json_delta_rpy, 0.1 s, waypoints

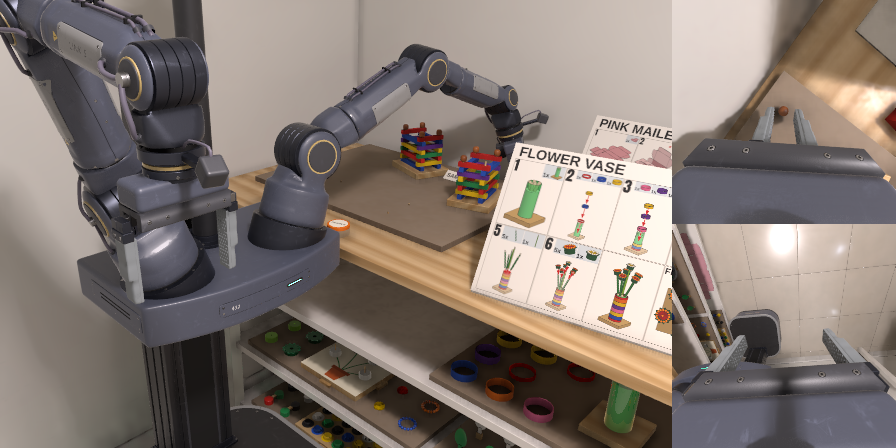R 428 -317 1089, 0 0 -100, 0 -100 0, 110. L 212 839 870, 32 20 -93, 53 -85 0, 28. Base. Camera 1011 -648 1426, -66 64 -39, 70 71 0

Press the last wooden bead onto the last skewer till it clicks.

{"right": {"position": {"x": 0.1, "y": -0.5, "z": -0.2}, "rotation": {"roll": 0.0, "pitch": -0.1, "yaw": 0.0}}, "left": {"position": {"x": 4.9, "y": 4.1, "z": -15.5}}, "base": {"forward": 0.6, "left": 0.0, "turn_left": 0.0}}
